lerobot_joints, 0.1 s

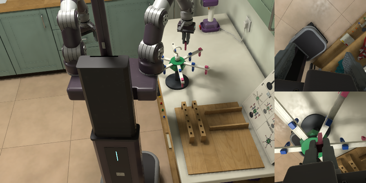R joints 27 23 25 94 0 39 -12, 410 -372 272, -2 0 -100, -27 -96 0, 13. L joints 5 13 32 101 0 34 35, 413 219 273, 0 0 -100, 64 -77 0, 94. Torso joints 838. Base. Camera -1192 -293 1363, 73 11 -68, 8 -99 -7
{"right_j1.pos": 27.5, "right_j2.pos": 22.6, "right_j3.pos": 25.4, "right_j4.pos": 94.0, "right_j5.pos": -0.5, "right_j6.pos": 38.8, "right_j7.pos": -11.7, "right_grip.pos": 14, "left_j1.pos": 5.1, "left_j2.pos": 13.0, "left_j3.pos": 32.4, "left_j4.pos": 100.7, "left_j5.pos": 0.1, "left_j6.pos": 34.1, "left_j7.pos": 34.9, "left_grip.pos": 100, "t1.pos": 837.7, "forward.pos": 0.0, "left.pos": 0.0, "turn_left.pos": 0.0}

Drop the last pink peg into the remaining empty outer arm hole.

{"right_j1.pos": 20.0, "right_j2.pos": 29.4, "right_j3.pos": 22.6, "right_j4.pos": 85.7, "right_j5.pos": 0.2, "right_j6.pos": 42.3, "right_j7.pos": -15.7, "right_grip.pos": 0, "left_j1.pos": 5.1, "left_j2.pos": 13.0, "left_j3.pos": 32.4, "left_j4.pos": 100.7, "left_j5.pos": 0.2, "left_j6.pos": 34.1, "left_j7.pos": 34.7, "left_grip.pos": 100, "t1.pos": 837.7, "forward.pos": 0.0, "left.pos": 0.0, "turn_left.pos": 0.0}
